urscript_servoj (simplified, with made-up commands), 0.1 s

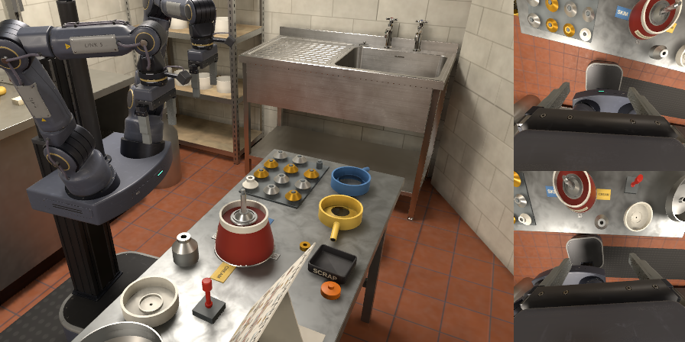R joints -1 4 17 89 -20 93 19, 394 -215 396, 0 0 -100, 0 -100 0, 110. L joints -39 11 -3 88 -16 93 37, 372 92 405, -1 0 -100, 0 -100 0, 110. Torso joints 494. Base. Camera 956 -1063 839, -29 82 -50, 94 34 -1
right: servoj([-0.0230, 0.0697, 0.3052, 1.5532, -0.3559, 1.6290, 0.3267])
right: rq_move(0)
left: servoj([-0.6860, 0.1866, -0.0499, 1.5304, -0.2736, 1.6298, 0.6487])
left: rq_move(0)
set_torso([0.494])
set_base([0.000, 0.000, 0.0000])

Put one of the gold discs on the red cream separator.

right: servoj([-0.0234, 0.0545, 0.3063, 1.5637, -0.3521, 1.6305, 0.3278])
left: servoj([-0.6940, 0.1741, -0.0459, 1.5401, -0.2751, 1.6327, 0.6574])
set_base([0.037, -0.041, -0.0474])
